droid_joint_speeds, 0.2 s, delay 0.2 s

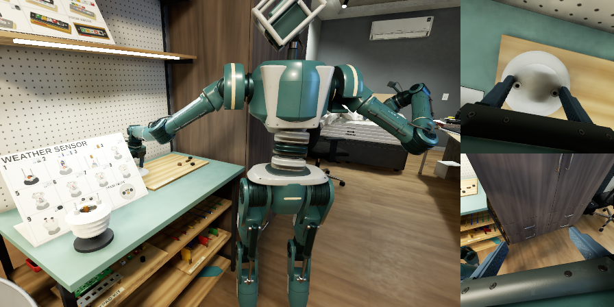R joints -42 41 79 114 113 -89 116, 265 -489 342, 70 48 -53, 66 -72 22, 110. L joints -3 56 17 58 -130 71 21, 313 715 43, 11 18 -98, 83 -55 0, 83. Torso joints 489. Base. Camera -868 270 504, 95 -5 -31, -5 -100 1

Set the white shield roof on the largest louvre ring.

[0.00, 0.00, 0.00, 0.00, 0.00, 0.00, 0.00, 0.00, -0.85, -0.03, 0.63, 1.00, 0.15, 0.48, 0.44, 0.32, 0.000, 0.000, 0.000, 0.00]
